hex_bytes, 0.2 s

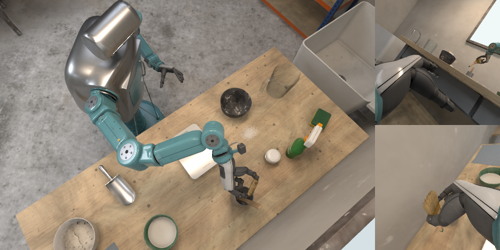R 194 790 97, 85 49 -19, -40 38 -83, 29, tips 15 16 124, 15 75 125, 6 45 63. L -108 1158 707, 14 1 -99, -94 32 -12, 96, tips 15 12 123, 21 -106 124, 4 -106 125. Camera 1981, -1 93 36, 100 1 0

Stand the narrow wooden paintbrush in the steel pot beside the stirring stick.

83383C81F84F6EC561DB8800800800800800800800800800800800800800800800000800800800800800800800800800
